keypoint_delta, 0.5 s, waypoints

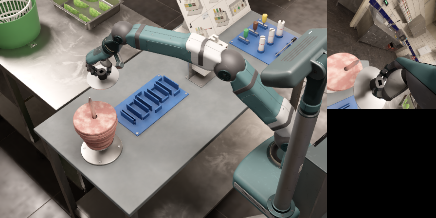R -277 1178 1214, 5 98 18, -99 3 12, 27, tips 15 24 124, 22 67 125, 4 65 125. Base. Camera 1535, -3 75 66, 100 4 0

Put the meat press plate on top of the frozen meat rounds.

R458504420479502504508501493t503518495i499487496m500495498 B500500500
